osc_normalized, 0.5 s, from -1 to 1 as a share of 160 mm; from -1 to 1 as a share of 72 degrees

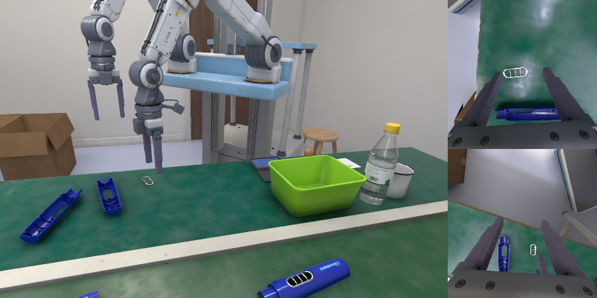R 679 -150 163, 0 0 -100, -87 50 0, 62. L 711 57 62, 0 1 -100, 43 90 1, 68. Camera 1181 545 389, -80 -45 -39, -50 86 4

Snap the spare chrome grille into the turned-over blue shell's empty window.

[0.000, -0.002, 0.002, 0.000, 0.000, 0.000, -0.56, 0.018, -0.056, -0.015, -0.001, 0.004, 0.014, -0.70]
